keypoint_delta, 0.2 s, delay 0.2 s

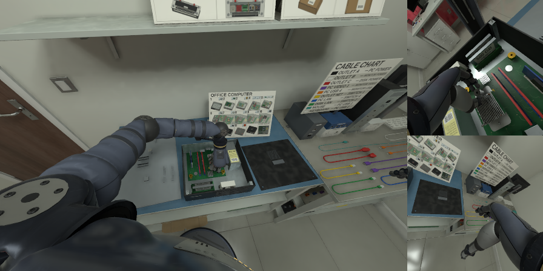R 513 353 107, 0 100 0, 37 0 93, 96, tips 15 -12 123, 21 106 124, 4 106 125, -13 107 122, -28 104 102. L 63 661 356, -2 97 23, -7 -23 97, 19, tips 16 -30 123, 24 -64 125, 6 -64 125, -9 -43 56, -22 -42 51. Base. Camera 727, 0 76 65, 100 0 0

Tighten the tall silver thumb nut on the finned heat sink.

R500500500 L521500514425499458492501489t500501500i500498500m500499500r500502504l500502504 B500500500
